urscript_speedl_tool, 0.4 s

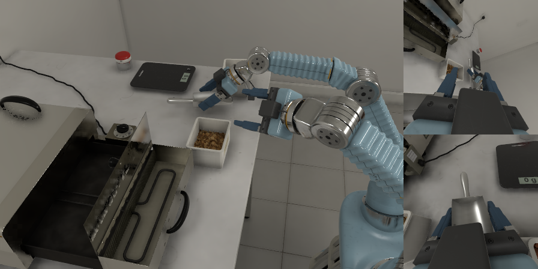R -29 754 1026, -78 62 2, 3 0 100, 77. L 72 520 663, -66 35 67, 29 -70 65, 60. Camera 1668, -3 67 75, 100 5 0

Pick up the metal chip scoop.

speedl(in_tool([0.043, -0.073, -0.098, 0.29, 0.21, -0.14]), a=5) # right
rq_move(72) # right
speedl(in_tool([0.000, 0.000, 0.000, 0.00, 0.00, 0.00]), a=5) # left
rq_move(92) # left
